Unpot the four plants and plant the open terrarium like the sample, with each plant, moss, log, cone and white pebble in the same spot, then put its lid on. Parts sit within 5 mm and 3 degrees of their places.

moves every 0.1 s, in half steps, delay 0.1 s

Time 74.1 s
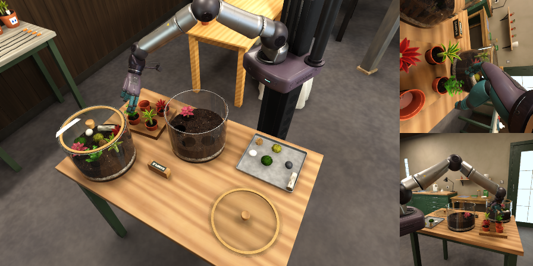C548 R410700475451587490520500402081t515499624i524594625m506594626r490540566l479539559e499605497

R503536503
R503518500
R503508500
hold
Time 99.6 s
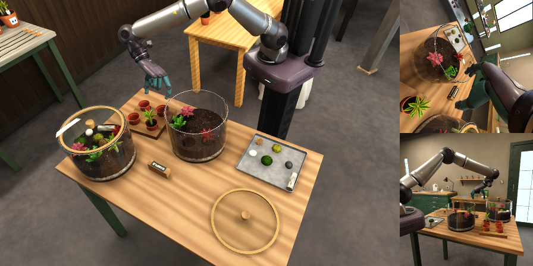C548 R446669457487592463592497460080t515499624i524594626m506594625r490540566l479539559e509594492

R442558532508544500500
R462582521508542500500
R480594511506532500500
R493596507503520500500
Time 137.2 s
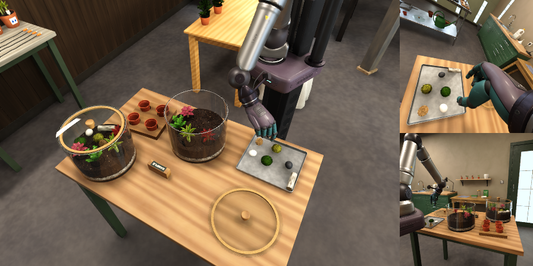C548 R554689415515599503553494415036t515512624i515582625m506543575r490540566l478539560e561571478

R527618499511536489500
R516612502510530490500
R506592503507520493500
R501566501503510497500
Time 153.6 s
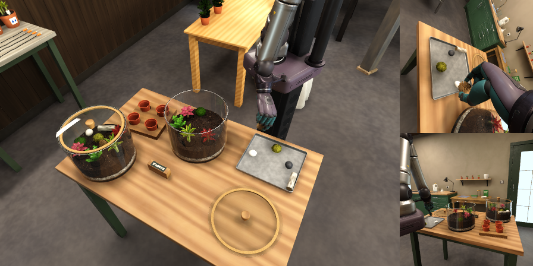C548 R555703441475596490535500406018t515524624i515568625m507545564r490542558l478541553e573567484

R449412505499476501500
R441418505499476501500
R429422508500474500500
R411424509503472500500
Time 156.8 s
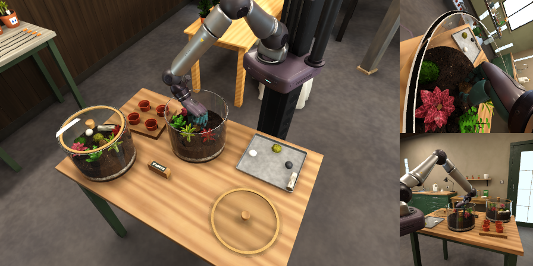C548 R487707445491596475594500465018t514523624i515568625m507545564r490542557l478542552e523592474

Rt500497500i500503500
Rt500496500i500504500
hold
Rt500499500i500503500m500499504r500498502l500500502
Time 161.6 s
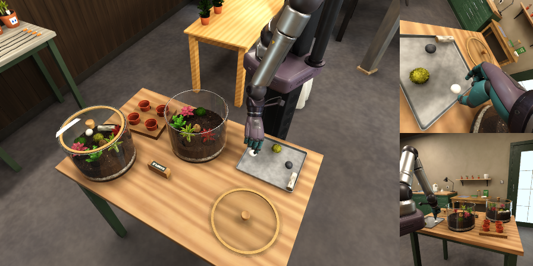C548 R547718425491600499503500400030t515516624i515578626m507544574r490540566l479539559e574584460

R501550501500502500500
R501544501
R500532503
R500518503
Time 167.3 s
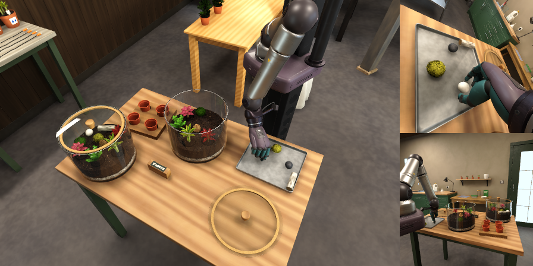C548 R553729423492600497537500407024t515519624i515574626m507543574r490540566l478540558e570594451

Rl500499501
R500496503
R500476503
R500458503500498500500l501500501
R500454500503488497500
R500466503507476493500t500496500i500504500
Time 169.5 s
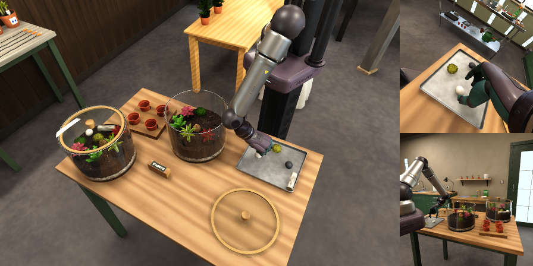C548 R553718422508597523594500465030t515516624i515578626m506543574r490540566l479540560e561598449

hold
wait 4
R499516501500498500500
R500534500
R500548500
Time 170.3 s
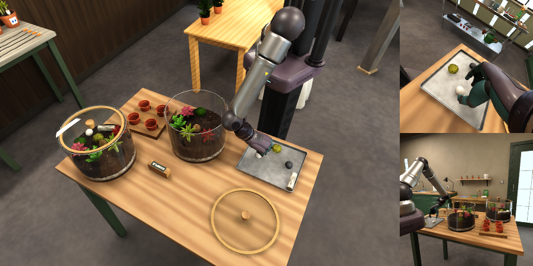C548 R553718422508597524595500468030t515516624i515578626m506543574r490540566l479540560e561599448

R501550501
R500542503
R501532504
R500518503
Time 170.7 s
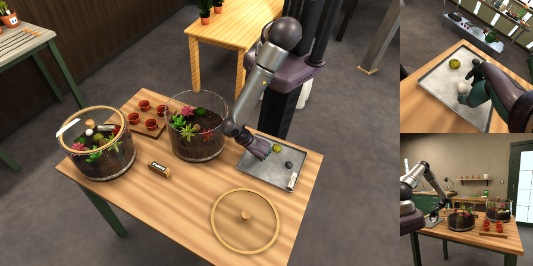C548 R553727422508597525595500469030t515516624i515578626m506543574r490540566l479540560e559605445

hold
hold
Rt500506500i500494500
hold
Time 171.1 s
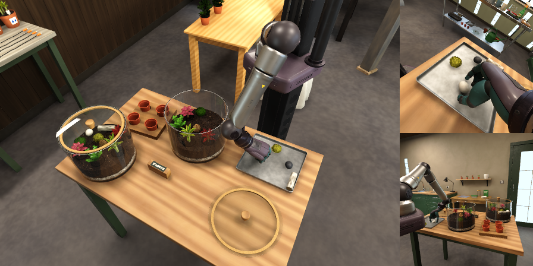C548 R552729422508597525595500469030t515516624i515578626m506543574r490540566l479540560e559607444

Rt500506500i500493500
Rt500504500i500493500
Rt500504500i500493500
Rt500504500i500493499
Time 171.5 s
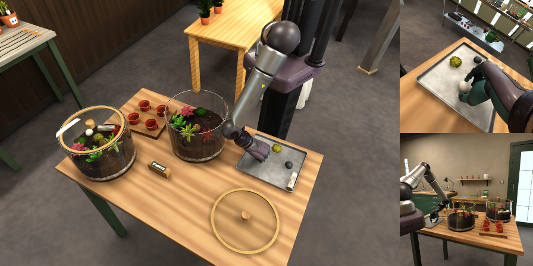C548 R552729422508597525595500469019t515523624i515570626m506543574r490540566l479540560e559607444

Rt500501500i500496499
Rt501505499i501493498m500500499r500500498l500500499
R500498503t501506498i501493498m500500497r500500497l500500497
R500488503t501508498
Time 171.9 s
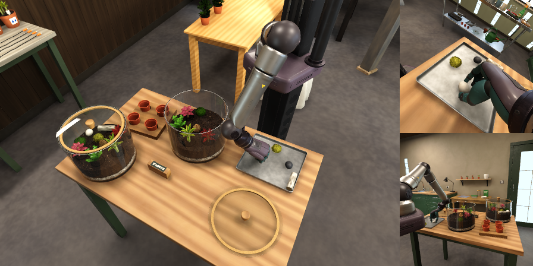C548 R552729422508597525595500469017t515523625i515567626m506543574r490540566l479540559e559607444

R500476503t500508499m500500497r500500497l500500498
R500462503t500507499m500500497r500500497l500500498
R500456503m500500497l500500498
R500454503
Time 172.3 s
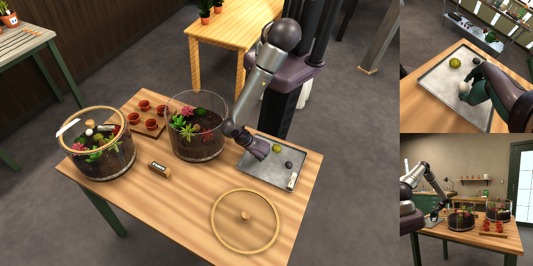C548 R552726422508597524595500469016t515523624i515566625m506543570r491540562l479540556e559604445

R500460503m500501498r499501498l500501498
R501474501
hold
hold
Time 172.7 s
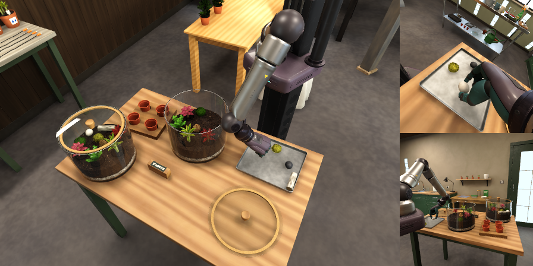C548 R552719422508597524595500469017t515523624i515566625m506544567r490541559l478541554e561600448

R500498503
hold
R500494503
R499476504500504500500
R497452506500510500500
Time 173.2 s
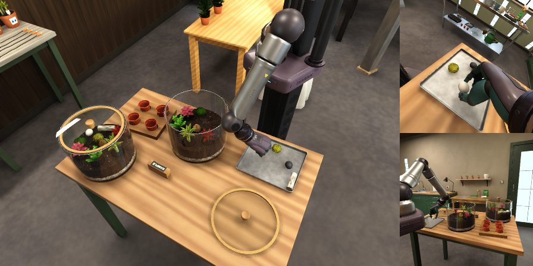C548 R552719422508597525595500469017t515523624i515566625m506544567r490541559l478541554e561600448

R493420510500516500500
R487396515500520500500
R476380524500524500500
R464376532500528500500
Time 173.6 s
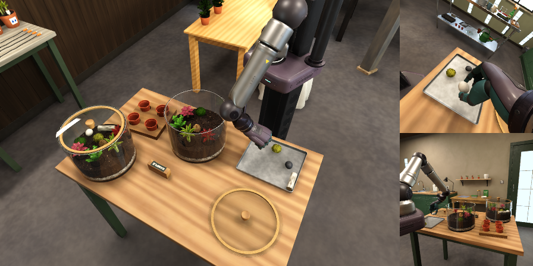C548 R551705423510597524592500460017t515523624i515566625m506544567r490541559l478541554e562591454

R450382543500530500500
R439390554501530499500
R427404566501528499500
R420414573501528499500
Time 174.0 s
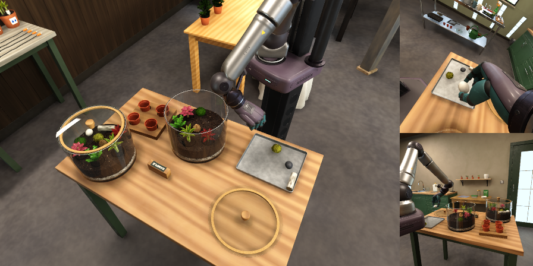C548 R542686430514597521583500445017t515523624i515566625m506544567r490541559l478541554e563578467

R413428577500528500500
R408436581500526500500
R404444585500524500500
R403448586500524500500
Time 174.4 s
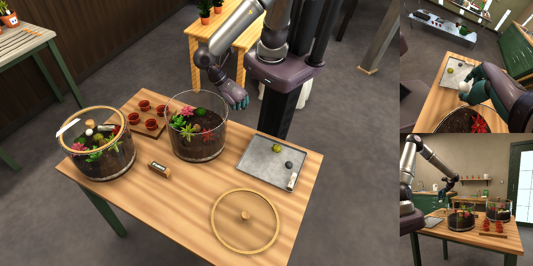C548 R528673443518597519573500432017t515523624i515566625m506544567r490541559l478541554e560572477

R400456586500526500500
R403472586500530500500
R414514575500532500500
R431558561503534500500
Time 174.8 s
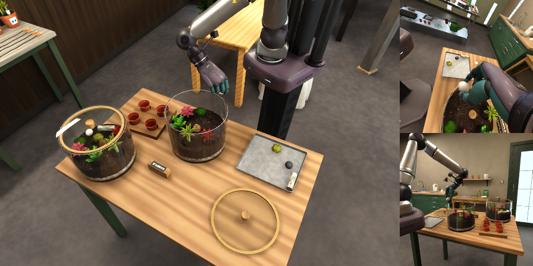C548 R511667457521597515561499421017t515523624i515566625m506544567r490541559l478541554e554570482

R458588540503528500500
R480600522501518501500
R497600508499508501500
R501598504
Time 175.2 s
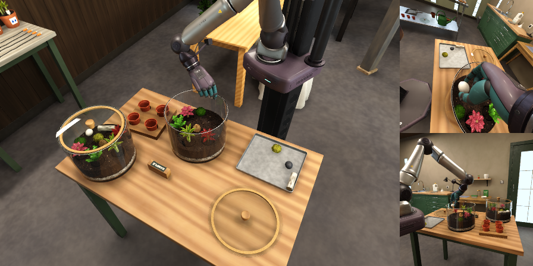C548 R503681463523596513549500413017t515523624i515566625m506544567r490541559l478541554e544576478

R501596501
R501592501
R501578501
R501560501
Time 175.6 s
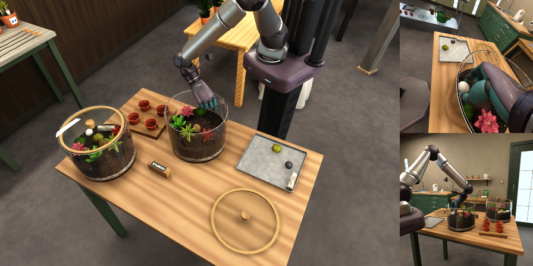C548 R504698463523597512548499412017t515523624i515566625m506544567r490541559l478541554e536584471

R500534503
hold
R500502503
hold
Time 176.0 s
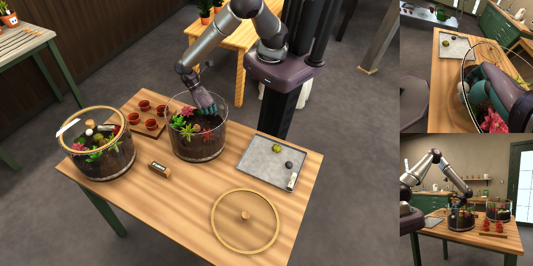C548 R504704463523597512548500412017t515523624i515566625m506544567r490541559l478541554e532589469

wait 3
R500508503
R500516503
R501522501500502500500
R501520501t500505499i500495499m500500499
R501514501t500502500i500498500m500500499
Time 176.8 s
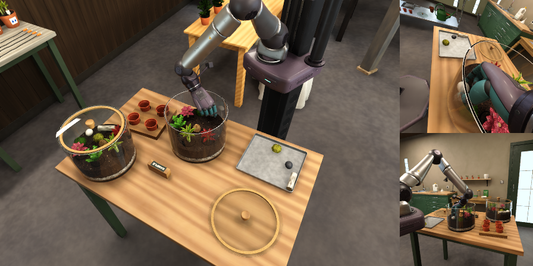C548 R503706463523597512548500412017t515523624i515566625m506544567r490541559l478541554e531590468

Rt500499500i500501500m500500501
Rt500497500i500503500m500500501
Rt500495500i500505500
hold
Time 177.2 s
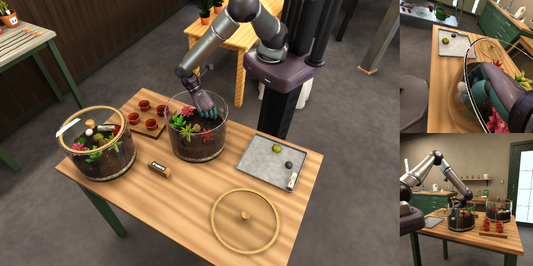C548 R503708463523597512548500412019t515522625i515568625m506544567r490541559l478541554e530592468

Rt500499500i500504500m500500502r500500502l500500502
Rm500499505r500501503
Rm500499505r500500504
Rt500501500m500500504r500501503l500500502
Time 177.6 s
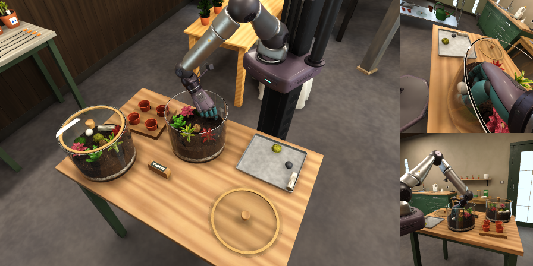C548 R504708463523597512548500412025t515519625i515573626m506544568r490541560l478541555e530592468

Rr500500502
Rm500500502r500500502l500500502
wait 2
R500476503r500499501
R500452503l501499501
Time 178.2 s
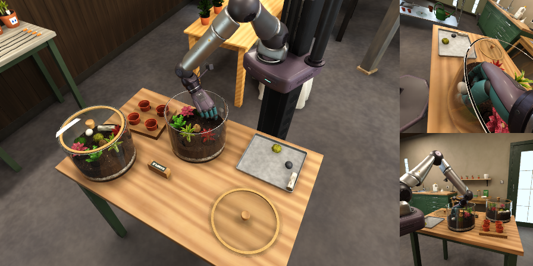C548 R504708463523597512548500412024t515520625i515574626m506543574r490541565l478541558e530592468

R501422501r500499501
R503406503
R500394503
R503390503500498500500l500499501
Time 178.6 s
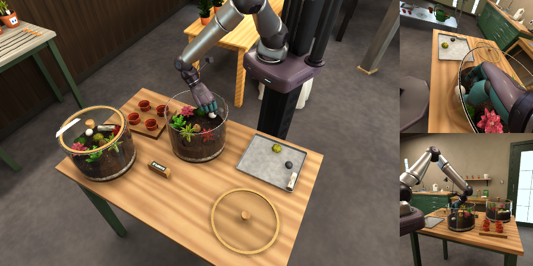C548 R503697463523597512548500412024t515520625i515574626m506543574r490540566l478540559e535585471

R506386500494492503500
R517386497490484507500t500495500i500505500
R538400488483476511500
R565426478479470515500l501500500
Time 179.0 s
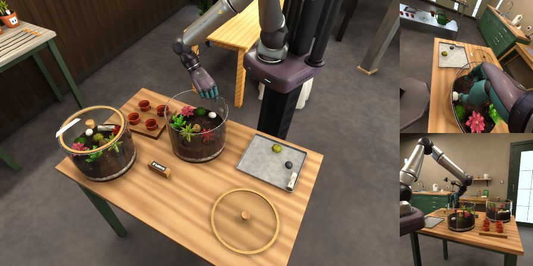C548 R504678463520597510551498414025t515519625i515575626m506543574r490540566l478539560e545575479

R591466464479470515500
R607498457480472517500
R615524452483474514500
R617534453481474512500
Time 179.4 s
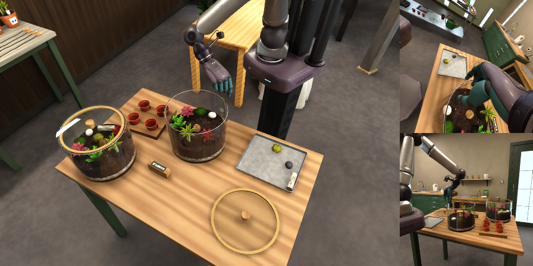C548 R517670457510599501565494424031t515515625i515578626m506543574r490540566l479539560e558566490

R617540453481476512500
R617540453481476512500
R617540453481476512500
R615540455481476512500e530498502
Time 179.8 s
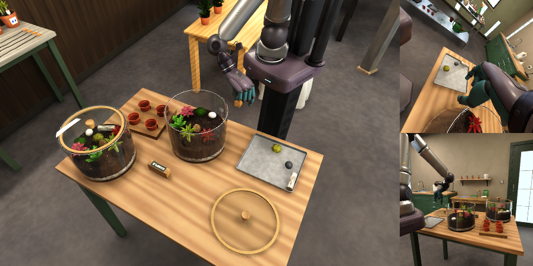C548 R536676448503600492576493435031t515515625i515578626m506543574r490540566l479539560e565563495

R611546456481476512500
R609554458481474512500
R601568460480474514500
R591580464479472515500
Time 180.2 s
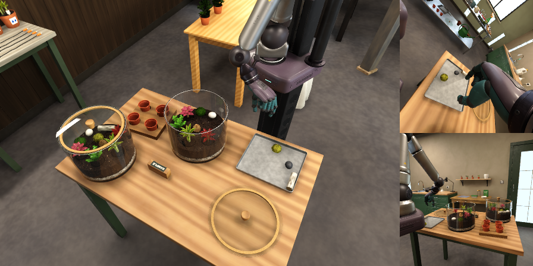C548 R556684439497598482585493448031t515515625i515578626m506543574r490540566l479539560e569563494

R575596471479472515500
R563608478479472515500
R543612486480474514500
R528610492481476512500e499582381
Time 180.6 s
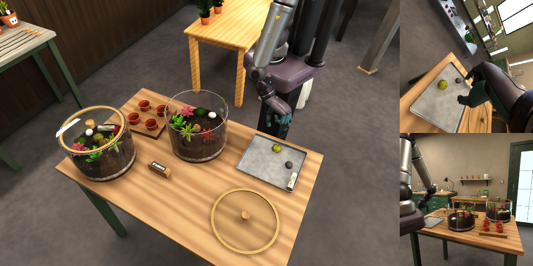C548 R570700433493595469593496464031t515515625i515578626m506543574r490540566l479539560e570570479

R516590499484480510500e500576402
R507566502489486508500e501560429
R503536503
hold
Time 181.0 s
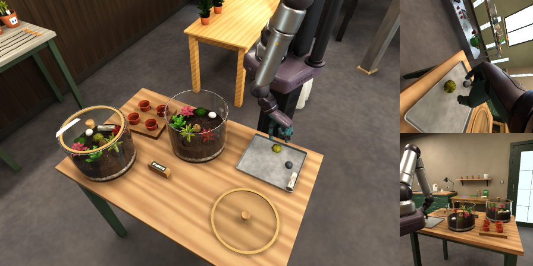C548 R574716431491591460597499476031t515515625i515578626m506543574r490540566l479539560e569582462

hold
hold
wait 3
R500516503
R500532503
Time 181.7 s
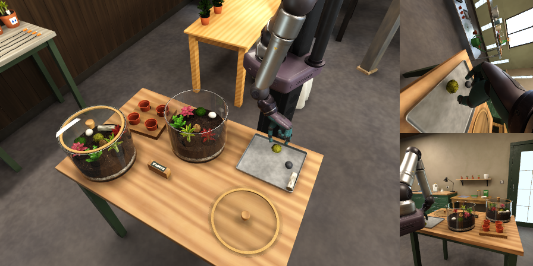C548 R574718431490591459597500477031t515515625i515578626m506543574r490540566l479539560e569584460

R500546503
R500548503
R500542503
R500532503
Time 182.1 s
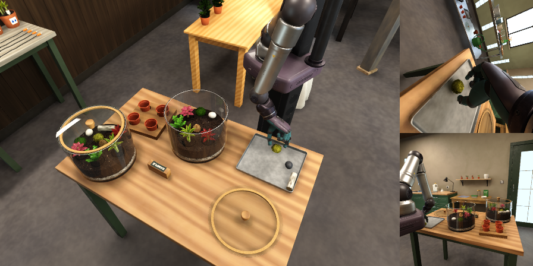C548 R573724431490591459597500477031t515515625i515578626m506543574r490540566l479539560e568590454

R500518503
hold
R500502503
Rt500507500i500495500
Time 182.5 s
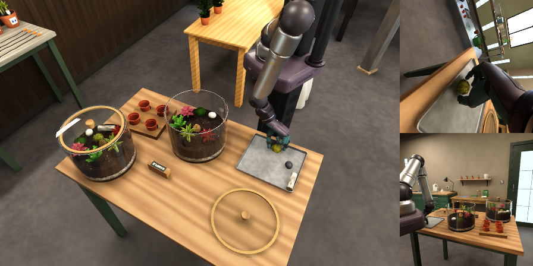C548 R574729431490591459597500477031t515515625i515578626m506543574r490540566l479539560e567595451

hold
Rt500506500i500495500
Rt500505500i500494500
Rt500504500i500494500
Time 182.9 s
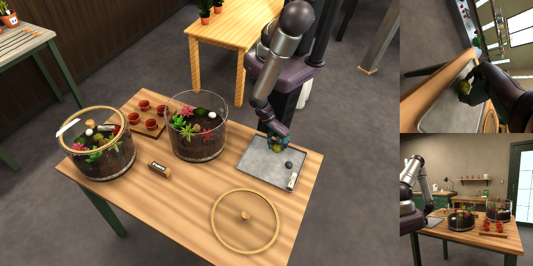C548 R573729431490591459597500477022t515521625i515574626m506543574r490540566l479539560e567595450

Rt500501500i500498500
Rt501505499i501494499m500500498r500500499l500500499
Rt501508498i501493498m500500497r500500497l500500497
R500496503t501510498i501491498m500500497l501500497
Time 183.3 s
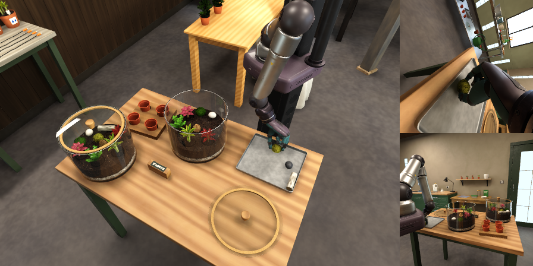C548 R573729431490591459597500477021t515522625i515572626m506543574r490540566l479539559e567595451

R500488503m500500497r500500497
R500476503m500500497r500500497l501501498
R501464501m500500497l500500498
R501456501m500500497r500500497l500500498
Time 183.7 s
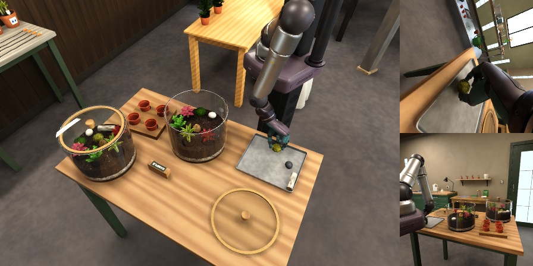C548 R573727431490591459597500477020t515523624i515571625m507544570r490540562l479539556e567593452

R500456503m500500497l500500498
R500460503
R500474503m500501498r500501498l500501499
hold
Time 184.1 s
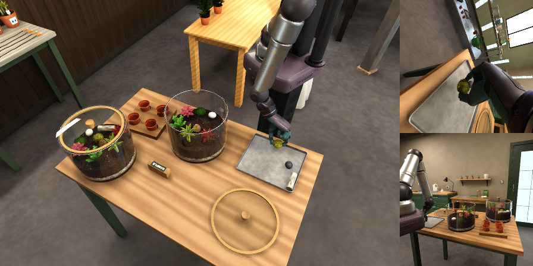C548 R573720431490591459597500477020t515523624i515571625m507544566r490540560l479539554e568586458

hold
Rm500500499r500501499l500501499
hold
R500496503
R500478503e508484517
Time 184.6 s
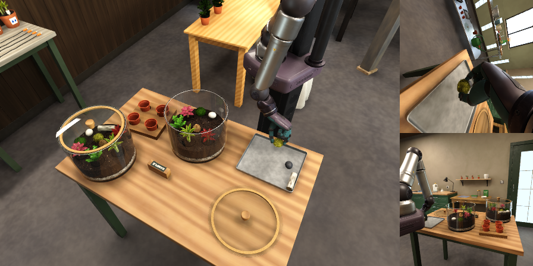C548 R573719431490591459597500477020t515523624i515571625m507544564r490541558l478541552e568585459

R496454504499502499500e512462541
R487424507499504499500e510438574
R476404510500506500500e506424600
R455394514500508500500e500420615
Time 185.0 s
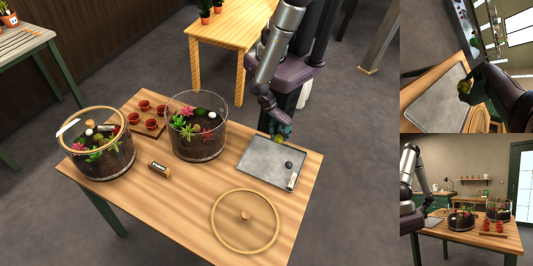C548 R572711432490591459597499476020t515523624i515571625m507544564r490541558l478541552e569580465

R436394520500508500500
R415406524500510500500
R402418528500508500500
R392428530501508501500
